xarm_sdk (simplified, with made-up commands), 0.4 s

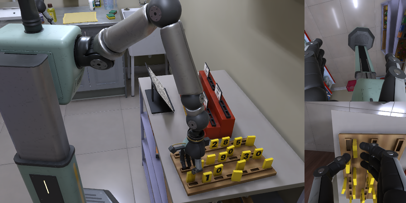R -153 -607 103, 0 0 -100, 90 43 0, 20, tips 0 -19 145, 23 18 147, 0 18 147, -23 18 147. L 381 150 433, 0 0 -100, 0 -100 0, 126, tips 0 76 145, 23 -74 147, 0 -74 147, -23 -74 147. Base. Camera -849 -524 890, 82 8 -57, 9 -100 0
right.set_servo_cartesian([-153.3, -606.5, 103.4, -179.8, -0.1, 115.4])
right.set_gripper_position(131)
right.move_thumb(0.0, -19.2, 144.5)
right.move_index(23.0, 17.8, 146.9)
right.move_middle(0.0, 18.0, 146.7)
right.move_ring(-23.0, 17.8, 146.9)
left.set_servo_cartesian([381.0, 150.2, 433.3, -180.0, 0.2, 0.1])
left.set_gripper_position(850)
left.move_thumb(0.0, 75.7, 144.9)
left.move_index(23.0, -74.0, 146.6)
left.move_middle(0.0, -74.0, 146.6)
left.move_ring(-23.0, -74.0, 146.6)
base.move(0.0, 0.0, 0.0)

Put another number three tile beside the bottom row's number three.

right.set_servo_cartesian([-151.2, -607.1, 82.8, -180.3, -0.4, 114.9])
right.move_thumb(0.0, -20.0, 144.6)
right.move_index(23.0, 18.4, 146.6)
right.move_middle(0.0, 18.1, 146.8)
right.move_ring(-23.0, 18.4, 146.6)
left.set_servo_cartesian([381.1, 150.4, 433.3, -180.1, 0.1, 0.1])
